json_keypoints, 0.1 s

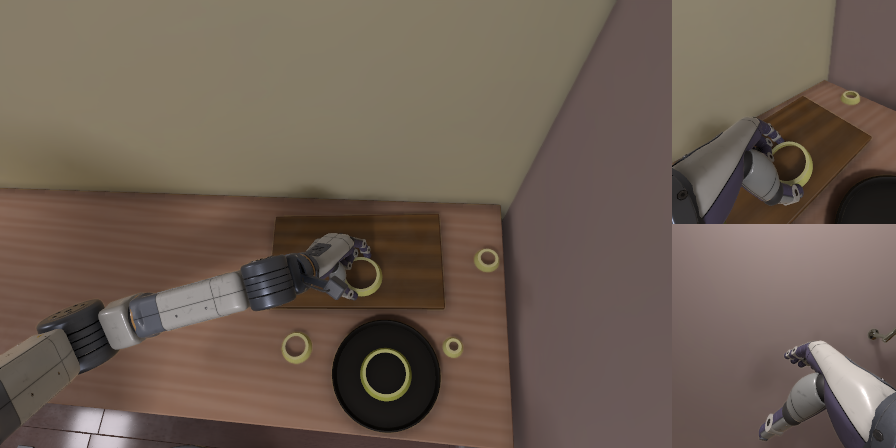R 500 -61 483, 45 89 -8, 89 -44 8, 96, tips 15 -12 123, 21 106 124, 4 106 125, -13 107 122, -28 104 102. L 386 647 41, 42 -4 -91, -9 -100 0, 44, tips 15 -6 124, 14 -87 125, 6 -44 67, -10 -41 60, -21 -40 54. Camera 499 398 858, -20 37 -91, 96 26 -11
{"right": {"points": [445.9, -168.3, 493.1, 447.9, -35.8, 478.9, 551.5, -87.1, 487.9], "thumb": [14.9, -12.0, 123.1], "index": [21.1, 105.6, 124.2], "middle": [3.9, 106.3, 125.3], "ring": [-12.5, 106.7, 121.6], "little": [-28.1, 104.4, 102.2]}, "left": {"points": [335.2, 651.5, 149.4, 382.8, 614.8, 40.7, 388.4, 679.1, 40.6], "thumb": [14.8, -6.0, 124.3], "index": [14.4, -87.1, 125.1], "middle": [6.4, -43.8, 66.9], "ring": [-9.7, -41.0, 60.0], "little": [-21.4, -40.1, 54.4]}}

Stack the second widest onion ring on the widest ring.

{"right": {"points": [445.6, -168.2, 493.1, 447.9, -35.7, 478.9, 551.4, -87.4, 487.8]}, "left": {"points": [344.8, 635.8, 168.4, 391.7, 604.3, 59.6, 398.2, 653.8, 59.6], "thumb": [15.0, -11.2, 124.3], "index": [14.7, -80.9, 125.2], "middle": [6.4, -43.8, 66.7], "ring": [-9.8, -41.2, 59.8], "little": [-21.1, -40.1, 54.4]}}
